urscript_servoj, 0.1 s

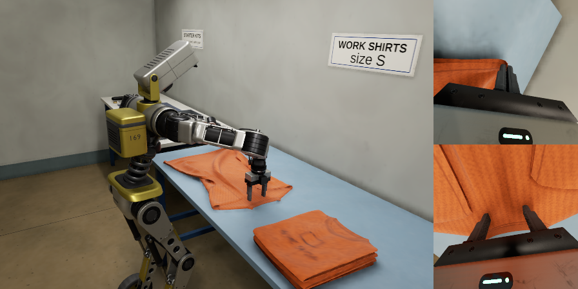R joints 87 64 -115 105 -100 64 -39, 394 -319 15, 0 0 -100, 99 -12 0, 70. L joints 64 30 -75 59 49 -42 -59, 687 224 45, 66 -8 -75, 74 -10 67, 2. Torso joints 418. Base. Camera -541 -1208 724, 58 74 -34, 79 -61 2
servoj([1.5138, 1.1187, -2.0089, 1.8373, -1.7393, 1.1087, -0.6834]) # right
rq_move(93) # right
servoj([1.1117, 0.5270, -1.3019, 1.0346, 0.8538, -0.7316, -1.0241]) # left
rq_move(250) # left
set_torso([0.418])
set_base([0.000, 0.000, 0.0000])

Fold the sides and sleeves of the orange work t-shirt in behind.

servoj([1.5080, 1.1162, -2.0115, 1.8329, -1.7419, 1.1012, -0.6832]) # right
servoj([1.1099, 0.5230, -1.3014, 1.0282, 0.8489, -0.7249, -1.0231]) # left
rq_move(255) # left
set_base([0.000, 0.000, 0.0002])
